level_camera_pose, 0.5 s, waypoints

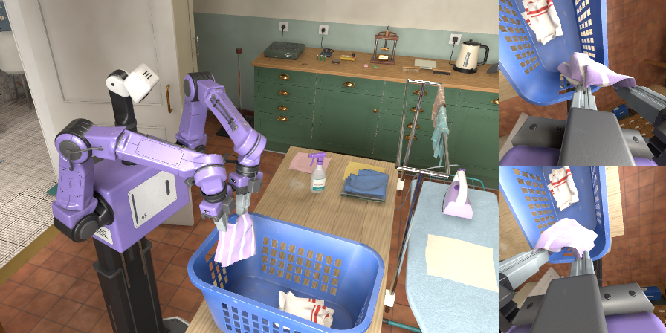R -80 759 906, 12 98 16, -43 20 -88, 2. L -28 760 976, -12 98 -17, -71 -20 -67, 3. Base. Camera 2032, 0 53 85, 100 1 0
R480690477512598516457520412002 L493690494488598483429480433003 B500500500

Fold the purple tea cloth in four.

R480690476512598516456520412001 L493690494488598484429480432002 B486502340
